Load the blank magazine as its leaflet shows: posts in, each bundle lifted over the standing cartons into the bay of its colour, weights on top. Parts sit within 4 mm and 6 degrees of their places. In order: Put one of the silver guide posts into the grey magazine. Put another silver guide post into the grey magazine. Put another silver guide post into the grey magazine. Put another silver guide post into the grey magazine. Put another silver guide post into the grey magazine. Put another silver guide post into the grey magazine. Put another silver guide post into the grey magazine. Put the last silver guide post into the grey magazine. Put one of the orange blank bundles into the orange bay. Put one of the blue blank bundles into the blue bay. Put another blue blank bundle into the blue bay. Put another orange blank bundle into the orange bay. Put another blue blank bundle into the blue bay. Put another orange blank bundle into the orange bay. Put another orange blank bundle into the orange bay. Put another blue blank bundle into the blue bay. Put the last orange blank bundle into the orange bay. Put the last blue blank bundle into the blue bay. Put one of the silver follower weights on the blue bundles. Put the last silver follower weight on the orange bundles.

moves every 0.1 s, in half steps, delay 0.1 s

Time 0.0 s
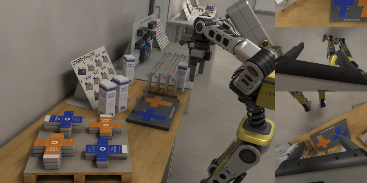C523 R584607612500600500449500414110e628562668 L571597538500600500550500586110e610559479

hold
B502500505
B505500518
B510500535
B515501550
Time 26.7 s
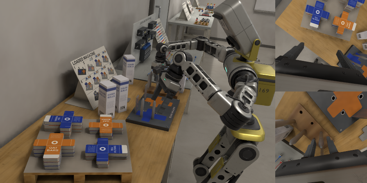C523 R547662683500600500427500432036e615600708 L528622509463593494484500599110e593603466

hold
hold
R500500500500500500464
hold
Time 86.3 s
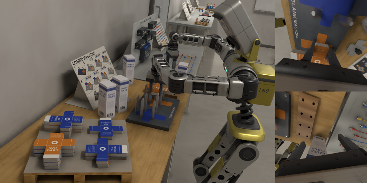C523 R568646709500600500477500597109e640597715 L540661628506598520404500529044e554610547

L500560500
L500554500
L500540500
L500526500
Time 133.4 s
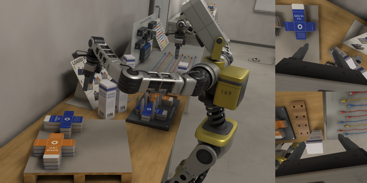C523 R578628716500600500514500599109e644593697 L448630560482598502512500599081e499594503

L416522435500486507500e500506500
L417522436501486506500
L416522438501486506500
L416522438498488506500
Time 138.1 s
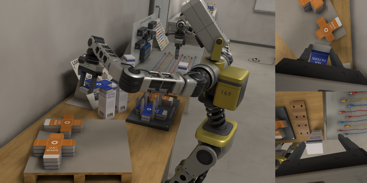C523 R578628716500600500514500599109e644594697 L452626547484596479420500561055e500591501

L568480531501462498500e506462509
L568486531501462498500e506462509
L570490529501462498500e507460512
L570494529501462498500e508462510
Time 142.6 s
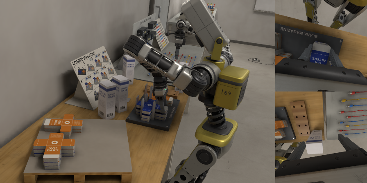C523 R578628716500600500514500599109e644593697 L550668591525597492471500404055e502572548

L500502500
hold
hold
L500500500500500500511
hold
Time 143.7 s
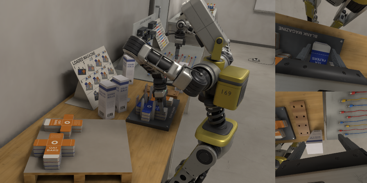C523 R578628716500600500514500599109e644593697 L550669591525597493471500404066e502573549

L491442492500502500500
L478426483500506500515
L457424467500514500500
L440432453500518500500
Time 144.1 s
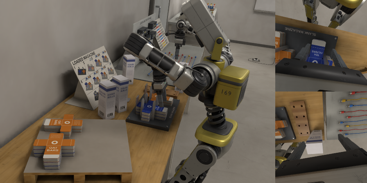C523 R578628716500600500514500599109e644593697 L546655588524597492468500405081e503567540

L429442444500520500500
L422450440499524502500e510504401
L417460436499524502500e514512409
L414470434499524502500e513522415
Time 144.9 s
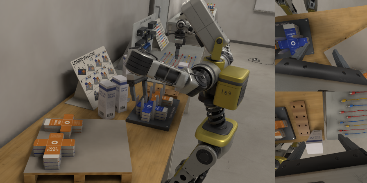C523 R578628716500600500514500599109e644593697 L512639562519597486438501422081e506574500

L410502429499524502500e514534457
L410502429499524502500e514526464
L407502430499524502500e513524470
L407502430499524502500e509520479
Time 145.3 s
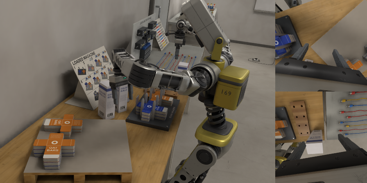C523 R578628716500600500514500599109e644593697 L492639547516597484425501434081e509582489

L409502431499526502500e507512486
L409502431499526502500
L409502431499524502500
L407502430499524502500
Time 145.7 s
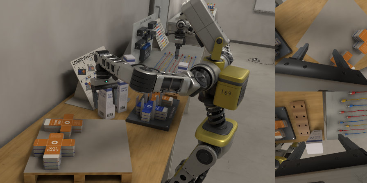C523 R578628716500600500514500599109e644593697 L473639532512597481414501449081e511585486

L407502430499524502500
L409502431499524502500
L409502431501526503500e484492525
L408502432501526503500
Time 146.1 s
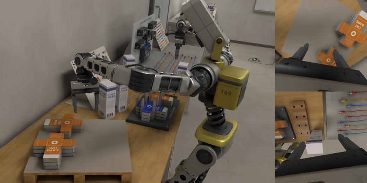C523 R578628716500600500514500599109e644593697 L453639517509598480406501465081e509586488

L410500434498524503500
L415502437499522502500
L430512447499520502500
L445524459499516502500
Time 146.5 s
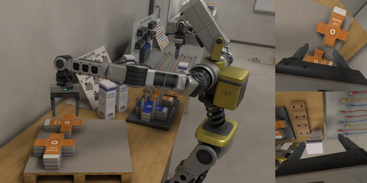C523 R578628716500600500514500599109e644594697 L435640504505598480402501482081e503586497

L464536474499510502500
L480542487
L492538495
L497528498499502502500
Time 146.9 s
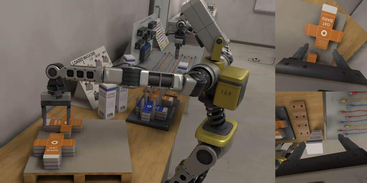C523 R578628716500600500514500599109e644594697 L428647499504598480401501488081e499591506

L498514499
L500504500
hold
hold
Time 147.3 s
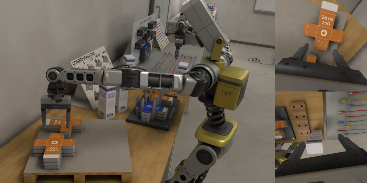C523 R578628716500600500514500599109e644594697 L428650499503598480401500489081e499593505

L498512499
L499526502
L499540502
L500546500
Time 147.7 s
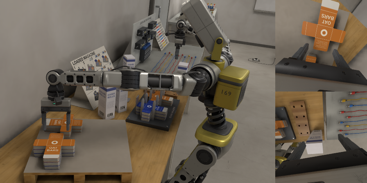C523 R578628716500600500514500599109e644594697 L428654499503598479401500489081e498594505

L500538500
L500526500
L500512500
hold
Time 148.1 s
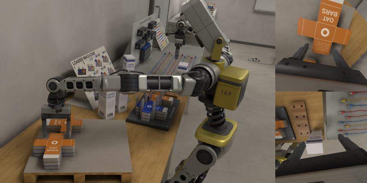C523 R578628716500600500514500599109e644594697 L428661499503598479401500489081e498597506

hold
L500500500499498502460
hold
L500500500500500500500
hold
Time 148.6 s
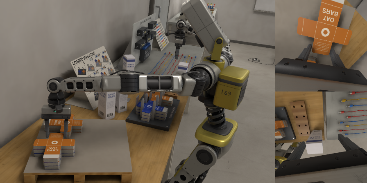C523 R578628716500600500514500599109e644594697 L428661499502598479401500488055e498597505

hold
hold
L500484500
L502466504
L512450518500496500500
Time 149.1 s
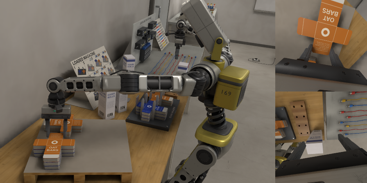C523 R578628716500600500514500599109e644594697 L428660499502598479401500488055e498597505

L524442533500492500500
L540450555498488499500
L554462574498482499500
L559468584500480500500
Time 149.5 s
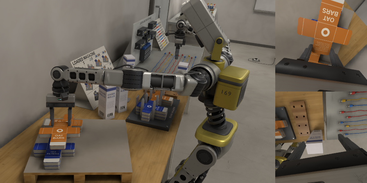C523 R578628716500600500514500599109e644594697 L433650506503598480402500483055e501590500

L562468588500480500500
L563468589499480497500
L562468591499480497500
L562468591500480500500
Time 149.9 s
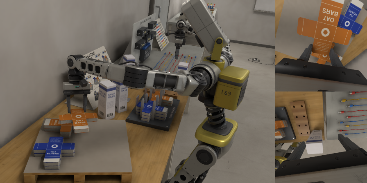C523 R578628716500600500514500599109e644594697 L447643525506598480405499468055e504586497

L564468592500480500500
L564468592501480498500
L562470591501480498500e491474535
L562470591499480497500e493470541
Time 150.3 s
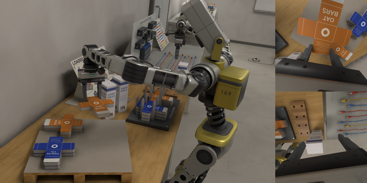C523 R578628716500600500514500599109e644594697 L460636544509598482411499454055e503583500

L564470592498480499500e491474547
L564474592500480500500e493472551
L564478592501480498500
L563482594501480498500
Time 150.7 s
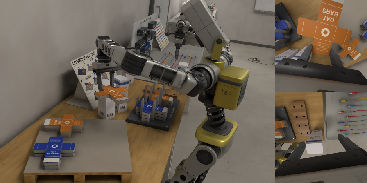C523 R578628716500600500514500599109e644594697 L474630564512598483420499441055e501576510

L564486595500480500500
L566490593500480500500
L566494593501480498500
L563498594501478498500e506482575
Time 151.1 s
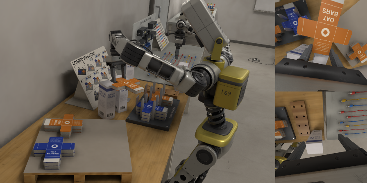C523 R578628716500600500514500599109e644594697 L488626584514598485430499429055e500572523

L563500594498478499500e511482579
L563500594500480500500e512488580
L566502593501480498500e515494579
L564506592501480498500e521496581
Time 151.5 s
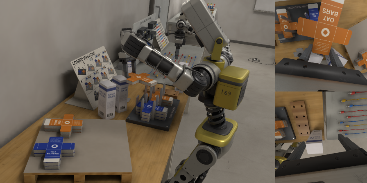C523 R578628716500600500514500599109e644593697 L502626605517598487442499418055e502569541

L564510592500480500500
L562518591500480500500
L561524590500480500500
L559530589501480498500
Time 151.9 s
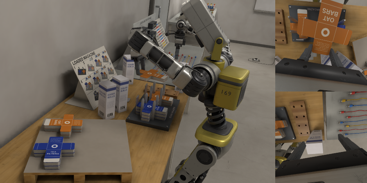C523 R578628716500600500514500599109e644594697 L517629625518598490456499410055e508569559

L558536583501482498500
L545544566502486501500
L531550547502490501500
L516548527500494500500
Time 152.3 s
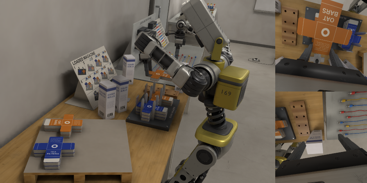C523 R578628716500600500514500599109e644594697 L529637643520598493468499405055e515574575

L505540511
L501532503501498498500
L500524500
L498514499
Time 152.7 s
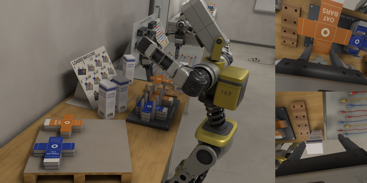C523 R578628716500600500514500599109e644594697 L531646646520598494471500404055e517579579

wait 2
L501498498
hold
L500500500
L500510500
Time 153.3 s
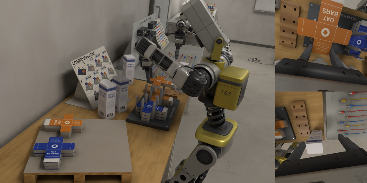C523 R578628716500600500514500599109e644594697 L531648646520598494472500404055e516580579

L502520501
L503530499
L501536498
L500546500
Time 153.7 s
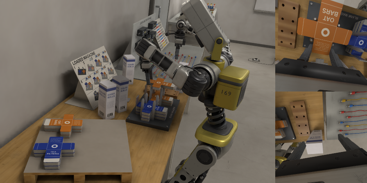C523 R578628716500600500514500599109e644594697 L531652646520598494471500404055e516582580

L500554500
L500556500
L500550500
L500536500
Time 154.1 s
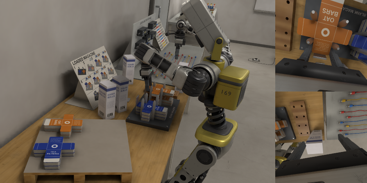C523 R578628716500600500514500599109e644594697 L531663646520598494471500404055e515588581

L500524500
hold
L500502500
hold
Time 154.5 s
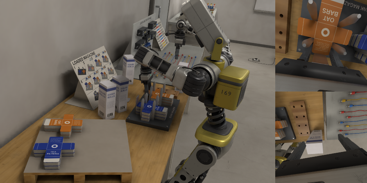C523 R578628716500600500514500599109e644594697 L531669646520598494471500404055e515592582

hold
L500500500500500500511
hold
hold
hold
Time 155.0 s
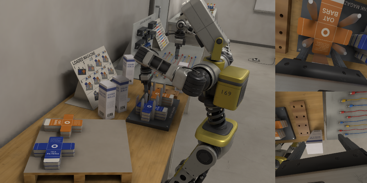C523 R578628716500600500514500599109e644594697 L531669646520598494471500404066e515592582

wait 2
L500484500
L498464499500502500500
L494438491500506500500
L488422482500514500515e496450481
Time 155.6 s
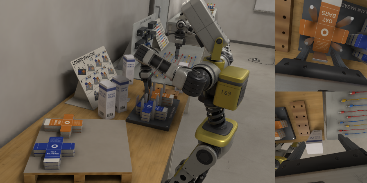C523 R578628716500600500514500599109e644594697 L531664646520598494470500405066e515590581

L478416471501524503500
L471418460501532503500
L466422454501536503500
L462426451501538503500
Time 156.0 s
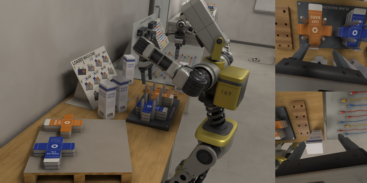C523 R578628716500600500514500599109e644593697 L526646639517598491452500412081e513579575

L462434451499538502500
L462446449500538500500
L460458448502538501500
L459468446501538503500
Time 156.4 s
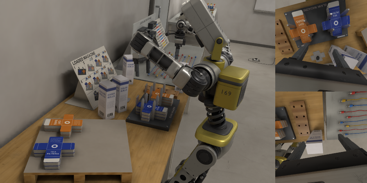C523 R578628716500600500514500599109e644593697 L517632628512598488429500430081e509572564

L459478446502538501500
L457488445502538501500
L456496443502536501500
L458500444502536501500
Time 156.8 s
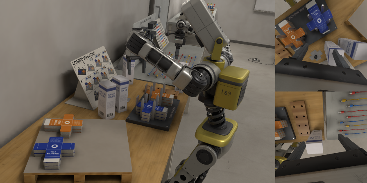C523 R578628716500600500514500599109e644593697 L508628616507599487412500453081e505570553

L457500445502538501500e487500444
L455500444502538501500
L456500443502538501500
L458500444503538499500
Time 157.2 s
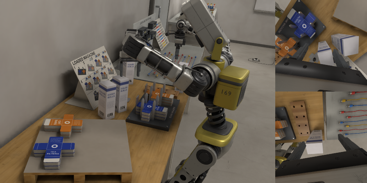C523 R578628716500600500514500599109e644593697 L498628604502599487402500480081e502570540

L457500445503538499500
L457500445502538501500
L458500444502538501500
L458500444503538499500
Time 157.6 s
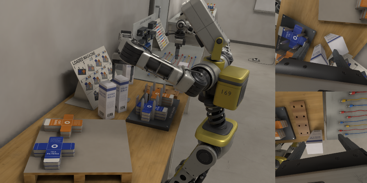C523 R578628716500600500514500599109e644593697 L489628592499599489400500509081e500573528

L457500445503538499500
L457500445503538499500e505512448
L458500444503538499500e509508451
L458500444503538499500
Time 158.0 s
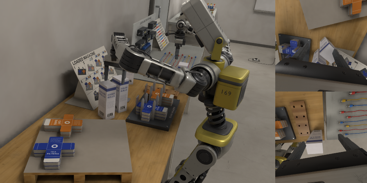C523 R578628716500600500514500599109e644593697 L479628579497600492407500537081e500577515

L458500444501538498500
L457500445501538498500
L457500445501538498500
L458502444502538497500
